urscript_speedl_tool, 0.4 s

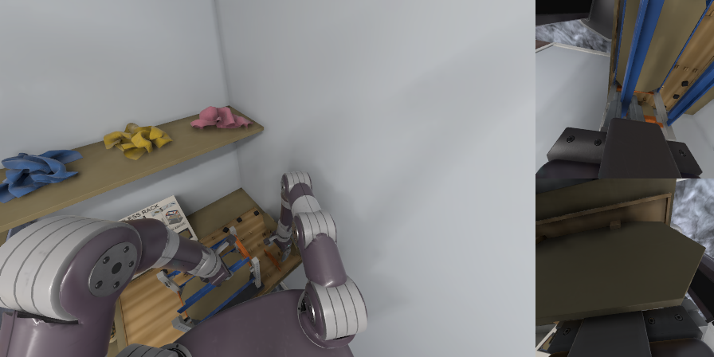R 49 905 405, -17 98 -14, 63 0 -78, 91. L -140 661 222, 20 96 16, -62 0 78, 15. Base. Camera 987, 0 69 72, 100 0 0

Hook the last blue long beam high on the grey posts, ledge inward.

speedl(in_tool([-0.003, 0.001, 0.032, 0.02, -0.02, 0.02]), a=5) # right
rq_move(7) # right
speedl(in_tool([-0.006, -0.005, 0.006, 0.01, 0.01, -0.04]), a=5) # left
rq_move(255) # left
set_base([0.000, 0.000, 0.000])
